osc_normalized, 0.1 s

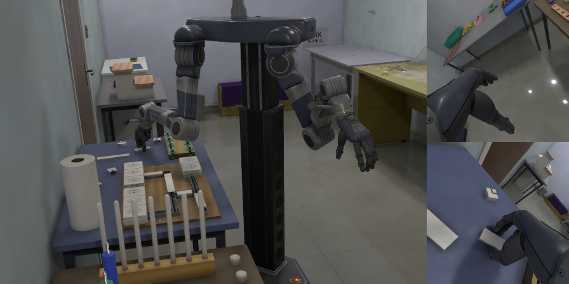R 59 -558 15, 0 0 -100, -49 -87 0, 37, tips 15 21 124, 23 73 126, 6 73 125, -10 40 66, -21 39 60. L 268 538 215, 0 0 -100, -50 -87 0, 96, tips 15 12 123, 21 -106 124, 4 -106 125, -13 -107 122, -28 -104 102. Base. Camera 1607 1015 772, -76 -56 -33, -58 81 -6

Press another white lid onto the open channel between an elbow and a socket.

[0.000, 0.000, 0.000, 0.000, 0.000, 0.000, 0.34, 0.000, 0.026, 0.000, 0.000, -0.037, 0.000, 0.000, -0.035, 0.000, 0.000, 0.000, 0.000, 0.000, 0.000, 0.000, 0.000, 0.000, 0.000, 0.000, 0.000, 0.000, -1.00, 0.000, 0.000, 0.000, 0.000, 0.000, 0.000, 0.000, 0.000, 0.000, 0.000, 0.000, 0.000, 0.000, 0.000, 0.000, 0.000, 0.000, 0.000]
